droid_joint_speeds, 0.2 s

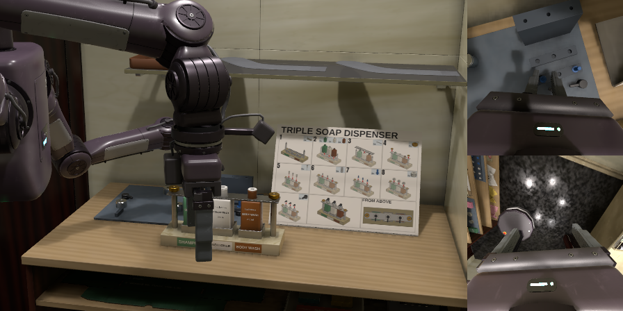R joints 0 135 -5 104 -71 42 109, 390 -469 368, 0 0 -100, 0 -100 0, 110. L joints 12 34 18 75 -37 -66 -115, 542 585 70, 33 37 -87, 75 -66 0, 25. Torso joints 757. Base. Camera 304 -1304 721, 15 95 -28, 99 -16 1

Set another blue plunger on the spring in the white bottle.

[0.00, 0.00, 0.00, 0.00, 0.00, 0.00, 0.00, 0.00, -0.05, 0.03, -0.15, -0.15, 0.22, 0.20, -0.07, 0.78, -0.002, 0.000, 0.000, 0.00]
